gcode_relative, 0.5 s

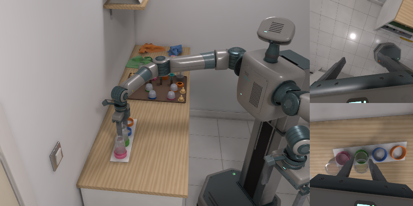R 771 -197 83, 0 0 -100, -63 -78 1, 57. L 406 547 291, 0 0 -100, 0 -100 0, 128. Base. Camera 1032 979 1111, -29 -77 -57, -94 35 1

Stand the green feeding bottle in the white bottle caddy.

T1 G91 G1 X-0.4 Y-0.2 Z-2.3 A0.1 B-0.2 C0.0 S53.8
T2 G91 G1 X-0.3 Y-0.1 Z0.1
